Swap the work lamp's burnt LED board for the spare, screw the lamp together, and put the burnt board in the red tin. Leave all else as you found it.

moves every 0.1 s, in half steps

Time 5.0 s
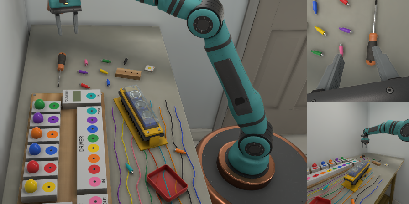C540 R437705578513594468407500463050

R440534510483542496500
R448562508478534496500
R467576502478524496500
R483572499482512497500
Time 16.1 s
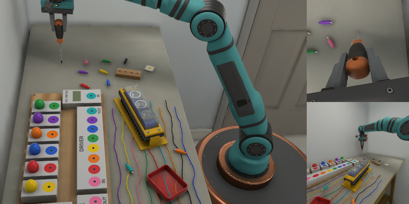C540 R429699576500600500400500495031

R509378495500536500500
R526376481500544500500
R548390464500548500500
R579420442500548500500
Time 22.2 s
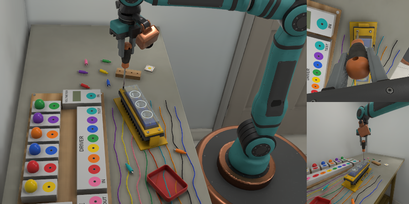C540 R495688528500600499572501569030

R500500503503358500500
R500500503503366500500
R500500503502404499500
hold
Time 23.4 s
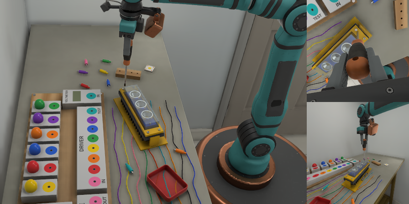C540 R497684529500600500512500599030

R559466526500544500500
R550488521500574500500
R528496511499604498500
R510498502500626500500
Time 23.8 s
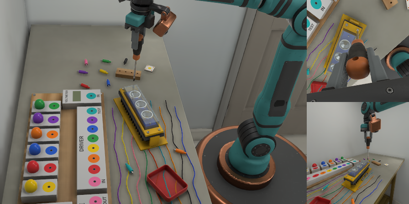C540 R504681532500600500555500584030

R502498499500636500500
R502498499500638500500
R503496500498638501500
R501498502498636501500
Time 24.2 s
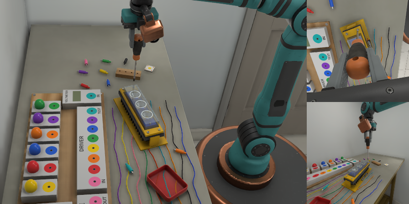C540 R504681532500600500598500519030

R500498500498636501500
R500498500500638500500
R500496500500638500500
R503496500500638500500
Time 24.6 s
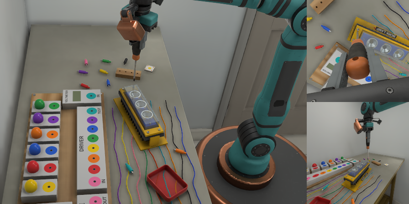C540 R503681532500600500582500443030

R503496500501638502500
R503498500501638502500
R500498500501638502500
R501498502500638500500
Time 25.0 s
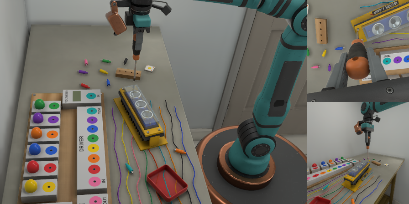C540 R503681532500600500515500401030

R501498502500638500500
R501498502500638500500
R501498502501638502500
R501498502501638502500
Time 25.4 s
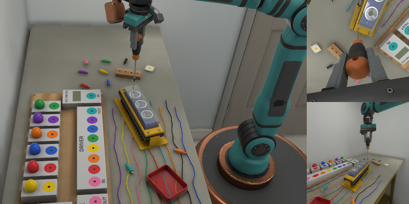C540 R503682532500600500439500421030

R503496500501638502500
R503496500500638500500
R503496500500638500500
R504498502500638500500
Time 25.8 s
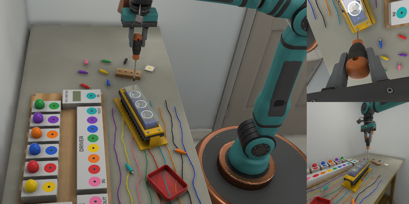C540 R503681532500600500401500489030

R504498502500638500500
R504498502500638500500
R503496500500638500500
R503498500500638500500
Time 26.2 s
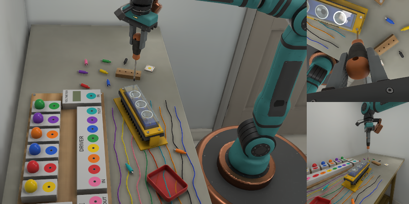C540 R504681532500600500423500564030

R504498499500630500500
R504498499500592500500
R502496499500550500500
hold
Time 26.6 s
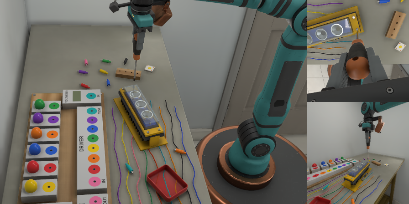C540 R504681532500600500464500593030

hold
R503498500
hold
hold
R503512500
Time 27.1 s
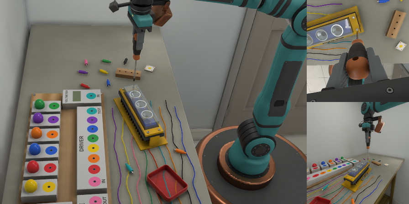C540 R504682532500600500465500594030

R504526499
R504532499
R504526499
R503520500498502501500
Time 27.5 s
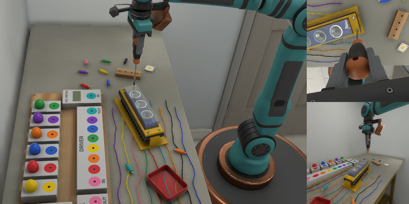C540 R504686532500600500465500594030

R503516500498500501500
R503510500500488500500
R501504502500468500500
R501500502500430500500
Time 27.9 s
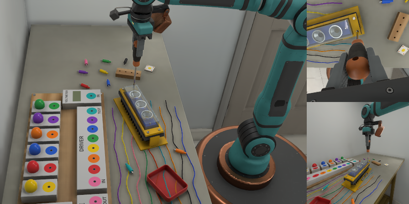C540 R504688532500600500459500591030

R501500502500396500500
R501500502500372500500
R500500500500362500500
R500500500500360500500
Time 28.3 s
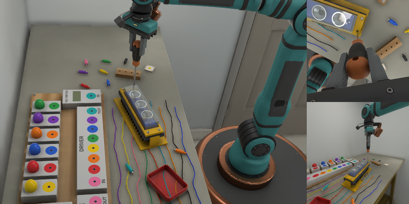C540 R504688532500600499412500548030

R502500499501360502500
R502500499501360502500
R502500499501360502500
R502500499500358500500
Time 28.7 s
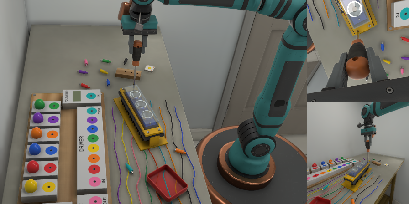C540 R504688532500600500405500469030

R502500499500358500500
R503500500500358500500
R503500500500360500500
R503500500500360500500
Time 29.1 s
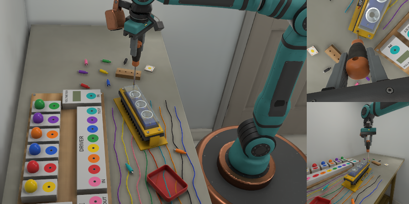C540 R504688532500600500458500409030

R503500500502360499500
R503500500502360499500
R503500500502360499500
R503500500500360500500
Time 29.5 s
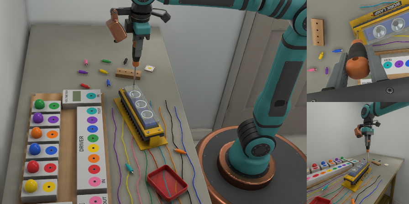C540 R504688532500600500536500407030

R503500500500358500500
R503500500500358500500
R503500500502358499500
R503500500502360499500
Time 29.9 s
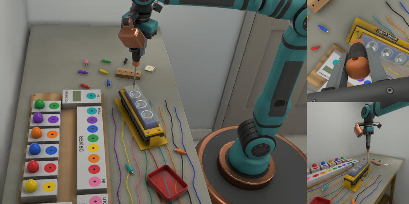C540 R504688532500600500593500463030

R504500502500360500500
R503500503500360500500
R503500503500360500500
R501500502502360499500
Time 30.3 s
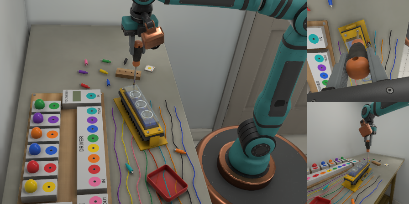C540 R504688532500600499591501542030

R501500502503360500500
R503500500501358502500
R504500502501366502500
R501500502500404500500
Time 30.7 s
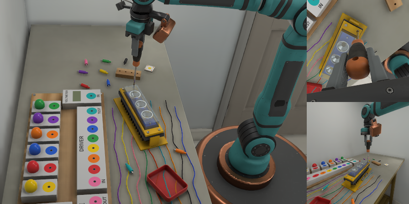C540 R504688532500600500532500595030

hold
R501500502502482499500
R503500500
hold
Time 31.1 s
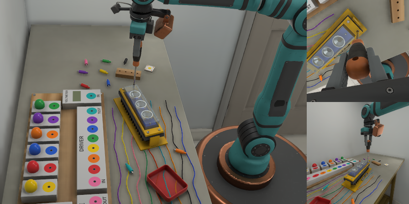C540 R504688532500600500510500599030

hold
R503494500500516500500
R503486500500536500500
R503486500500574500500
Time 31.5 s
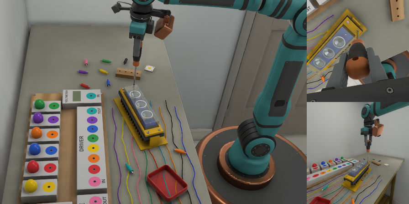C540 R504688532500600500518500598030

R502488499500606500500
R502496499500630500500
R502498499500640500500
R502498499500642500500
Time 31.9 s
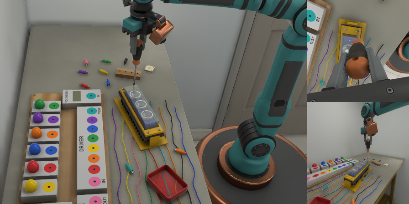C540 R504687532500600500575500566030

R500496500500642500500
R500496500498642501500
R500498500498642501500
R501498502498642501500
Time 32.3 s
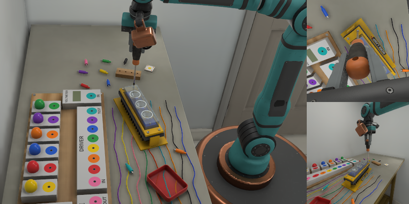C540 R504687532500600500599500489030

R501498502500642500500
R501498502500642500500
R501498502500642500500
R503498500500642500500
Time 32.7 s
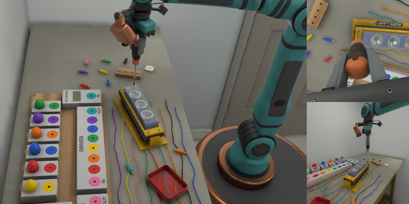C540 R504687532500600500567500426030

R503498500501642502500
R503498500501644502500
R501498502500644500500
R501498502500644500500
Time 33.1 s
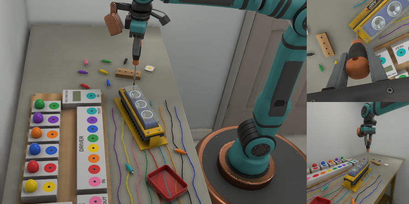C540 R504687532500600500479500402030

R501498502500642500500
R503498500500642500500
R503496500500642500500
R504496502500642500500
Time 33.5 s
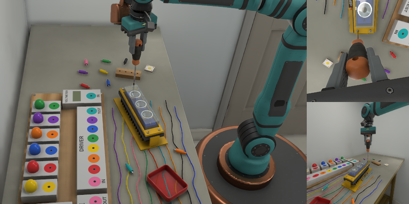C540 R504687532500600500414500450030

R503498500502636499500
R503504500502602499500
R503510500
R503508500500484500500
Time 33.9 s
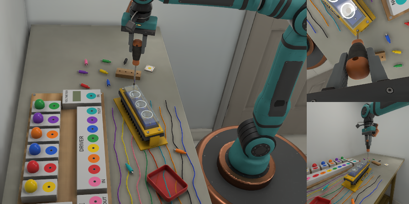C540 R504688532500600500401500511030

R503504500500424500500
R501500502500384500500
R500500500502368499500
R500500500502364499500
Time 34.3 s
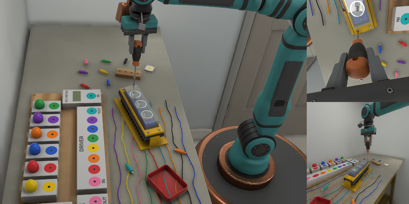C540 R504688532500600500408500460030

R502500499502362499500
R503500500500362500500
R503500500500362500500
R503500500500362500500
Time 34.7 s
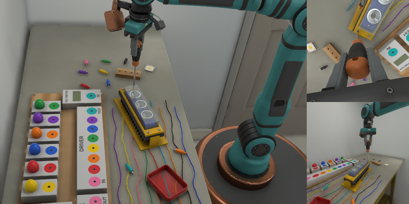C540 R504688532500600500465500406030

R503500500502362499500
R503500500502362499500
R503500500502362499500
R503500500502362499500
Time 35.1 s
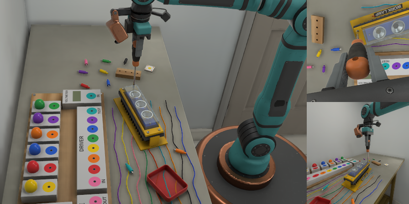C540 R504688532500600500533500406030

R503500500502362499500
R504500502502362499500
R504500502502362499500
R504500502502362499500
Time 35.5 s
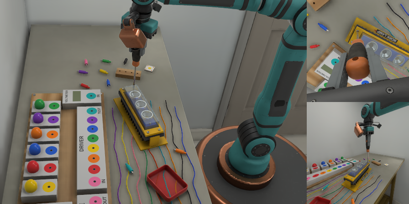C540 R504688532500600500594500467030

R503500503502362499500
R503500503502362499500
R503500503502362499500
R503500503502362499500
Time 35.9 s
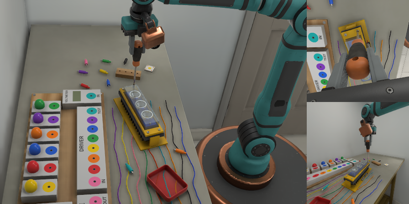C540 R504688532500600499590500544030

R501500502503362500500
R501500502503362500500
R501500502503368500500
R501500502501406502500
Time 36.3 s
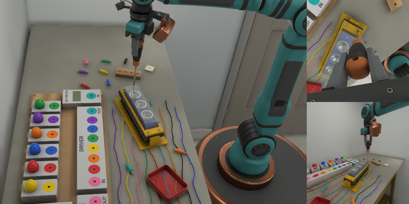C540 R504688532500600500531500595030

R501500502501448502500
hold
hold
hold
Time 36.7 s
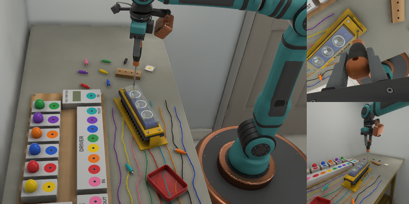C540 R504688532500600500509500600030

hold
R503492500501516502500
R503486500501538502500
R503486500501574502500
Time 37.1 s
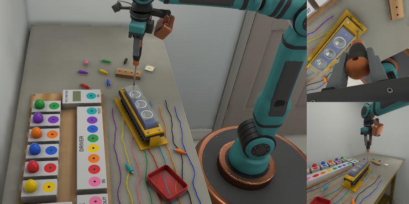C540 R504687532500600500522500598030

R503490500500608500500
R502496499500630500500
R500496500500640500500
R500498500498642501500
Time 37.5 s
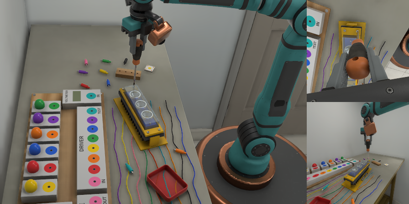C540 R504687532500600501575499566030

R500496500498642501500
R500498500498642501500
R500498500500642500500
R501498502500642500500
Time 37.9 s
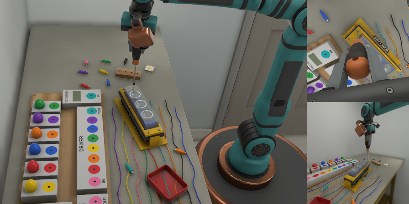C540 R504687532500600500598500478030

R501498502500642500500
R503498500498642501500
R503498500500642503500
R501498502501644502500
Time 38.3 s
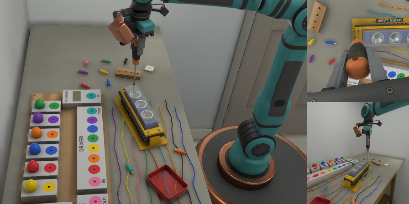C540 R504687532500600500550500413030

R501496502500644500500
R501498502500642500500
R504498502500642500500
R504498502500642500500
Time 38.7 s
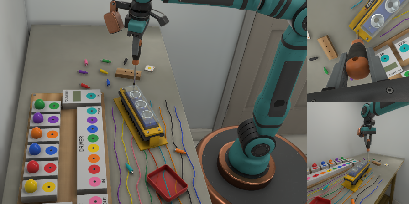C540 R504687532500600500469500405030

R504498502500644500500
R503498500500642500500
R503498500500642500500
R503496500502642499500
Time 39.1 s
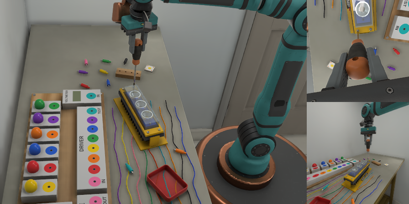C540 R504687532500600500409500459030

R503498500502636499500
R503504500502604499500
R503510500
R503508500500484500500
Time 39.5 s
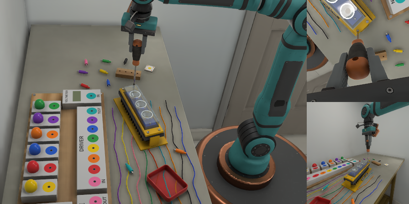C540 R504688532500600500401500512030

R503504500500424500500
R501500502500382500500
R500500500502368499500
R500500500502362499500
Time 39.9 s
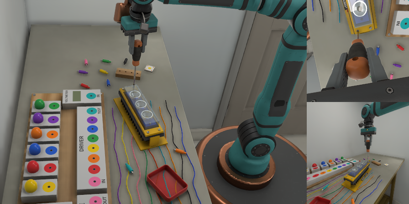C540 R504688532500600500413500451030

R502500499502362499500
R503500500500362500500
R503500500500362500500
R503500500500362500500
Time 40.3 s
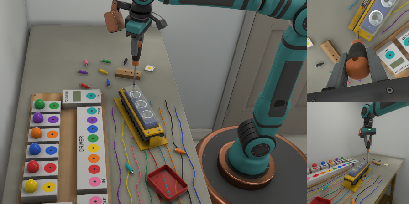C540 R504688532499600500474500403030

R503500500502362499500
R503500500502362499500
R503500500502362499500
R503500500502362499500
